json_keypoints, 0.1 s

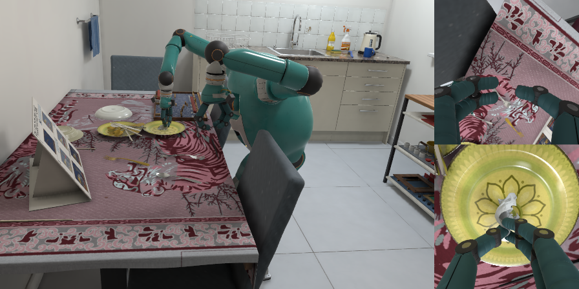R 409 -245 45, 0 1 -100, -57 -82 -1, 0, tips 0 -5 146, 12 2 146, -12 3 148. L 401 498 289, 0 0 -100, 94 34 0, 21, tips 0 20 130, 12 -18 130, -12 -18 130. Base. Camera 744 1532 690, -30 -87 -38, -95 31 6
{"right": {"points": [408.8, -246.6, 165.1, 414.3, -237.2, 45.2, 402.9, -253.7, 45.0], "thumb": [0.0, -5.4, 145.6], "index": [11.5, 1.6, 145.8], "middle": [-11.5, 3.1, 147.9]}, "left": {"points": [401.6, 497.8, 409.2, 420.7, 504.7, 289.1, 381.8, 490.5, 289.3], "thumb": [0.0, 20.2, 129.7], "index": [11.5, -18.4, 130.3], "middle": [-11.5, -18.3, 130.3]}, "base": [0.0, 0.0, 0.000]}

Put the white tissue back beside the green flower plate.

{"right": {"points": [407.5, -246.9, 159.7, 413.0, -237.6, 39.8, 401.6, -254.1, 39.7], "thumb": [0.0, 7.9, 139.6], "index": [11.5, -7.0, 141.8], "middle": [-11.5, -10.0, 141.7]}, "left": {"points": [401.8, 497.9, 408.5, 420.8, 504.8, 288.4, 381.8, 490.6, 288.6], "thumb": [0.0, 20.7, 129.7], "index": [11.5, -18.5, 130.2], "middle": [-11.5, -18.4, 130.3]}}
